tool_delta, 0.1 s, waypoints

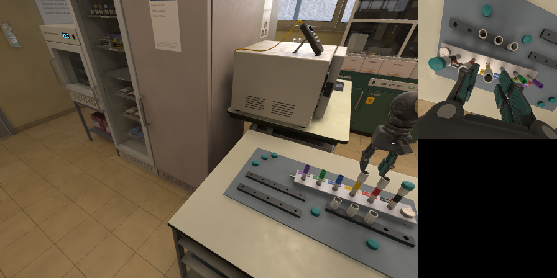R 582 467 518, 1 100 1, -87 0 49, 43. Base. Camera 672, 0 56 83, 100 0 0

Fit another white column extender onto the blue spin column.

R535480490500501501501 B500500500
